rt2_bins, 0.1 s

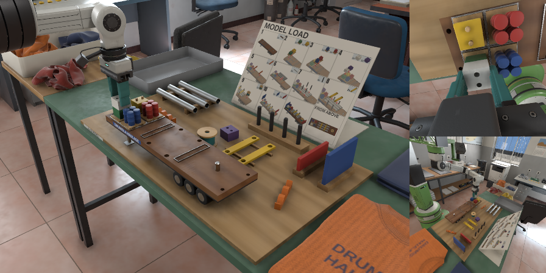R 709 132 137, 0 0 -100, -31 -95 0, 39. Base. Camera -16 -607 606, 73 46 -51, 52 -85 -2

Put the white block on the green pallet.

0 128 128 128 128 128 128 119 128 128 128
